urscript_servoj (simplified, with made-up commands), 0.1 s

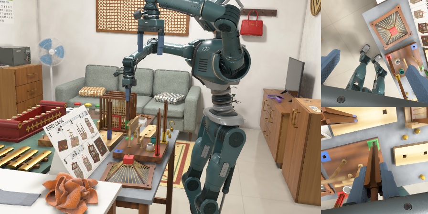R joints 99 45 -112 100 -87 73 -103, 470 -213 280, 1 0 -100, -39 -92 0, 20. L joints 147 45 -130 79 -55 102 -127, 460 330 597, 0 0 -100, 48 -88 0, 110. Torso joints 490. Base. Camera 714 1606 689, -23 -94 -24, -97 22 5
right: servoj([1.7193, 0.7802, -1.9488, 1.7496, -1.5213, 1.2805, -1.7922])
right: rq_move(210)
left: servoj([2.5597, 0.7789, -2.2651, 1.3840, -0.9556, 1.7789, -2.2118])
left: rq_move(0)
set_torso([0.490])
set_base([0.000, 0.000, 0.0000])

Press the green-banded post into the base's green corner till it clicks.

right: servoj([1.6952, 0.7638, -1.9545, 1.7766, -1.5455, 1.2558, -1.7457])
right: rq_move(254)
set_base([0.000, 0.000, -0.0001])
